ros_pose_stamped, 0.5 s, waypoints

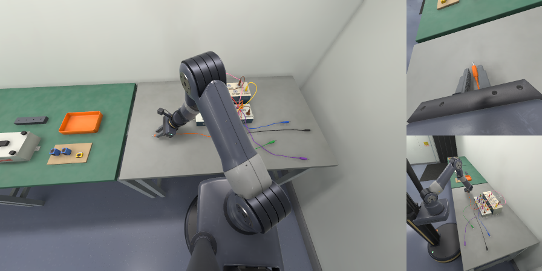R 421 410 26, -11 74 -66, 99 15 1, 20. Base. Camera 8 157 740, 50 1 -87, 3 -100 0
pose: {position: {x: 0.4206, y: 0.4095, z: 0.0257}, orientation: {x: -0.594, y: -0.692, z: -0.269, w: 0.309}}
gripper: {position: 0.0195}
base: {forward: 0.0000, left: 0.0000, turn_left: 0.000}

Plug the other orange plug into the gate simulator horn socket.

pose: {position: {x: 0.4189, y: 0.4136, z: 0.0128}, orientation: {x: -0.597, y: -0.691, z: -0.271, w: 0.305}}
gripper: {position: 0.0000}
base: {forward: -0.0007, left: 0.0001, turn_left: 0.000}
